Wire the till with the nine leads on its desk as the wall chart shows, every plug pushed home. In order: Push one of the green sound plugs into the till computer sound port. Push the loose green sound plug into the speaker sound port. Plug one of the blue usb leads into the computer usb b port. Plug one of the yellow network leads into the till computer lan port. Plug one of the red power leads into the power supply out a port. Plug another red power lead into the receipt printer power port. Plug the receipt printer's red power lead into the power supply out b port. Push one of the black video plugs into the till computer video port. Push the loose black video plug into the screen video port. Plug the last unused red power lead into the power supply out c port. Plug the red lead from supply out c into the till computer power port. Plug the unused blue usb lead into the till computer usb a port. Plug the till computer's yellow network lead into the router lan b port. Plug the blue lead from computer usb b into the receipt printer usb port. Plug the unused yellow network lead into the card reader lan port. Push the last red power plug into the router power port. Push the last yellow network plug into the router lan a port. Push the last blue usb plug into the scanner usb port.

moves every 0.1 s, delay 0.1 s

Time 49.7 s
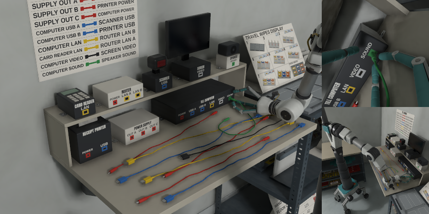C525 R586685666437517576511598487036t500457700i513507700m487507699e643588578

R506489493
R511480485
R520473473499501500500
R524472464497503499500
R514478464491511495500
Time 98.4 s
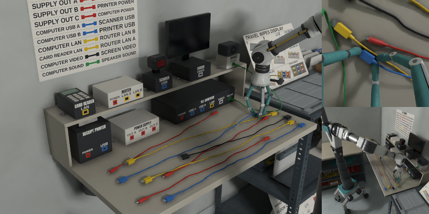C525 R604687634500600500416500446025t500462701i508505699m492504700e657562578

Rt500502498
Rt500502497
Rt500500498
Rt500499499
Rt500498501m500499499
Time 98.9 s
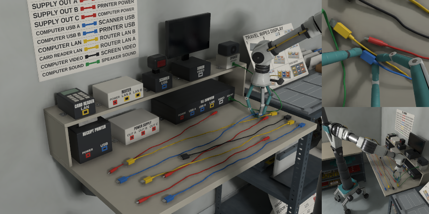C525 R604687634500600500416500446024t500463698i507504699m493505700e657562578

Rt500498502
Rt500500502
hold
Rt500502500m500500501
R500499498501500499500t500502499
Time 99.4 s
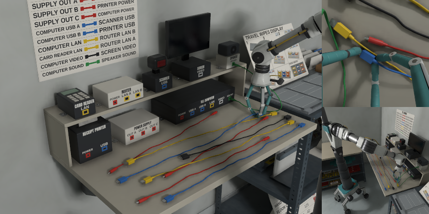C525 R604687634500600500416500446024t500462700i508504699m492504699e657562578

R499498498503500496500t500503499
R498498497505500492500
R497498496508500488500t500501499m501500499
R496497495510500485500t500499500
R496497495511500483500
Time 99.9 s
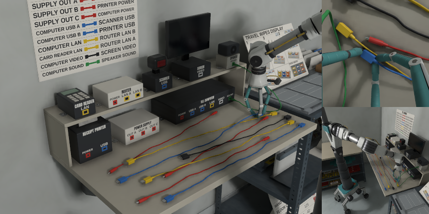C525 R604687634511599507416513447023t500464699i507504699m493504700e656562578

R496497496512500482500
R496497496512500482500
R496497496512500482500
R496498496512500482500
R496499495512500482500
